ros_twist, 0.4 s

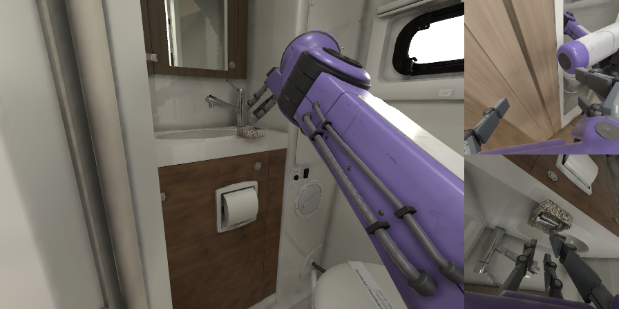R 851 -469 92, 73 25 -64, -36 93 -5, 23. L 306 226 132, 55 -70 -45, -78 -62 0, 128. Camera 259 -45 129, 84 -47 -26, -48 -88 0

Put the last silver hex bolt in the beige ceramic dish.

right_twist: {linear: {x: 0.025, y: -0.014, z: 0.037}, angular: {x: -1.38, y: -0.48, z: 0.89}}
right_gripper: {position: 0.000}
left_twist: {linear: {x: 0.000, y: 0.000, z: 0.000}, angular: {x: 0.00, y: 0.00, z: 0.00}}
left_gripper: {position: 0.128}
